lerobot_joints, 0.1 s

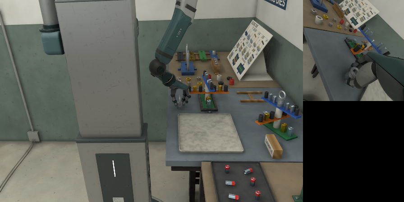R joints 67 84 127 -68 0, 192 -276 32, 0 0 -100, 38 -92 0, 21, tips 15 28 125, 24 64 126, 7 64 126. Torso joints 932. Base. Camera -1009 -222 662, 89 6 -46, 5 -100 -4
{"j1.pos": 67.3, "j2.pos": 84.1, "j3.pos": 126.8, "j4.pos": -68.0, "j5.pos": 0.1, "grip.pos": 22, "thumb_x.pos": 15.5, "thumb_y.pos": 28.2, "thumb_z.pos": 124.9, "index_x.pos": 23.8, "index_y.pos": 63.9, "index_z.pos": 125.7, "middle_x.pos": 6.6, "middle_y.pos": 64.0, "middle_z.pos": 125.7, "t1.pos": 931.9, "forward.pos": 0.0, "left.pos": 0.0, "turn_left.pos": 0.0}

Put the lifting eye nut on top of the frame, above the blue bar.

{"j1.pos": 67.3, "j2.pos": 84.1, "j3.pos": 126.8, "j4.pos": -68.0, "j5.pos": 0.1, "grip.pos": 6, "thumb_x.pos": 15.5, "thumb_y.pos": 35.5, "thumb_z.pos": 122.5, "index_x.pos": 23.4, "index_y.pos": 60.8, "index_z.pos": 124.7, "middle_x.pos": 6.6, "middle_y.pos": 61.2, "middle_z.pos": 124.3, "t1.pos": 931.9, "forward.pos": -0.1, "left.pos": 0.0, "turn_left.pos": 0.0}
